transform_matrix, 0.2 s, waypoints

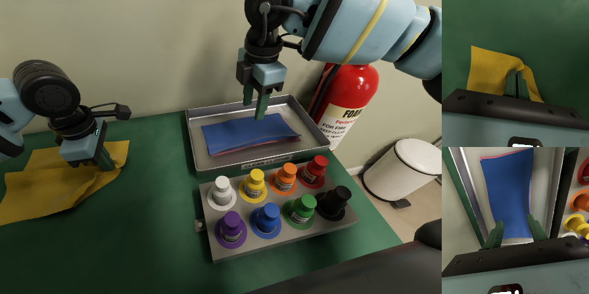R 558 -182 106, -1 0 -100, -99 -14 1, 50. L 540 183 17, 0 0 -100, -100 3 0, 2. Base. Head -14 50. Camera 221 -18 395, 62 -15 -77, -24 -97 0
right matrix: 0.137 -0.991 -0.010 0.558 -0.991 -0.137 0.002 -0.182 -0.003 0.009 -1.000 0.106; gripper: 0.050
left matrix: -0.029 -1.000 0.001 0.540 -1.000 0.029 0.005 0.183 -0.005 -0.001 -1.000 0.017; gripper: 0.002
base: 0.000 0.000 0.000
head: -0.242 0.874

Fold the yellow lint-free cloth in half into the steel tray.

right matrix: 0.137 -0.991 -0.009 0.558 -0.991 -0.137 0.002 -0.182 -0.004 0.009 -1.000 0.106
left matrix: -0.021 -1.000 0.001 0.539 -1.000 0.021 0.005 0.153 -0.005 -0.001 -1.000 0.017; gripper: 0.003
